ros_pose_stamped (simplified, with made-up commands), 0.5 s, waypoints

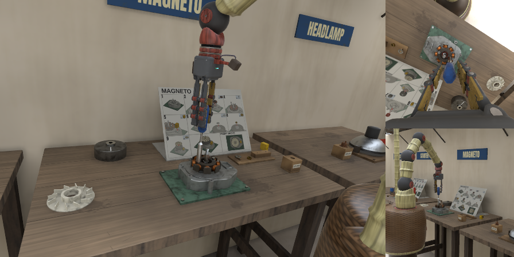R 392 421 225, 0 -1 -100, -79 61 -1, 43. Base. Camera -292 526 405, 95 -10 -30, -8 -99 10
pose: {position: {x: 0.3916, y: 0.4205, z: 0.2250}, orientation: {x: 0.440, y: -0.898, z: 0.004, w: 0.002}}
gripper: {position: 0.0434}
base: {forward: 0.0000, left: 0.0000, turn_left: 0.000}

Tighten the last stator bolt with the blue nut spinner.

pose: {position: {x: 0.3914, y: 0.4215, z: 0.2257}, orientation: {x: 0.838, y: -0.545, z: 0.004, w: 0.001}}
base: {forward: 0.0001, left: -0.0002, turn_left: 0.000}
